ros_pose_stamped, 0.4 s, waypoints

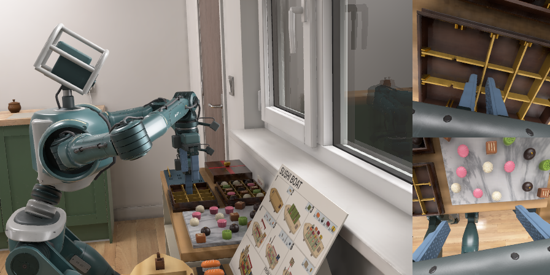R 391 -228 164, 1 -1 -100, 17 -99 1, 110. L 410 40 31, 0 0 -100, 1 -100 0, 16. Base. Camera 249 -1777 544, 12 98 -18, 99 -13 -5
right_pose: {position: {x: 0.3914, y: -0.2276, z: 0.1636}, orientation: {x: 0.996, y: 0.084, z: 0.006, w: 0.005}}
right_gripper: {position: 0.1100}
left_pose: {position: {x: 0.4098, y: 0.0404, z: 0.0309}, orientation: {x: -1.000, y: -0.004, z: 0.001, w: 0.001}}
left_gripper: {position: 0.0157}
base: {forward: 0.0000, left: 0.0000, turn_left: 0.000}

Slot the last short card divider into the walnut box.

right_pose: {position: {x: 0.3915, y: -0.2276, z: 0.1635}, orientation: {x: 0.996, y: 0.084, z: 0.006, w: 0.005}}
left_pose: {position: {x: 0.4077, y: 0.0600, z: 0.0754}, orientation: {x: -0.999, y: 0.034, z: 0.001, w: 0.001}}
left_gripper: {position: 0.0200}
